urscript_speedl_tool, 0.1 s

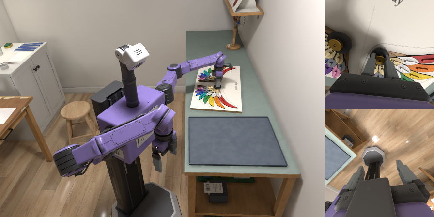R -35 741 674, 0 100 0, -56 0 -83, 94. L 342 989 1610, 0 100 0, -3 0 -100, 26. Base. Camera 1893, -4 59 81, 100 6 0

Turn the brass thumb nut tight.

speedl(in_tool([0.000, 0.000, 0.000, 0.00, 0.00, 0.00]), a=5) # right
rq_move(0) # right
speedl(in_tool([-0.004, -0.003, 0.003, 0.00, 0.00, 1.99]), a=5) # left
rq_move(194) # left
set_base([0.000, 0.000, 0.00])
